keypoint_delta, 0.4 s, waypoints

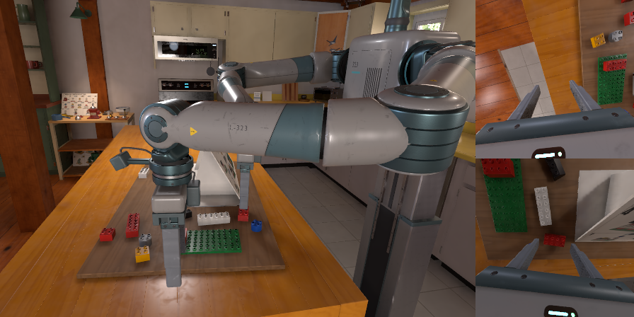R 31 394 785, 0 100 0, 6 0 100, 82. L -103 350 429, 0 100 0, -10 0 100, 77. Base. Camera 1430, 1 32 95, 100 -3 0

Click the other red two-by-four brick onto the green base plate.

R499543499 L500500500 B500500500
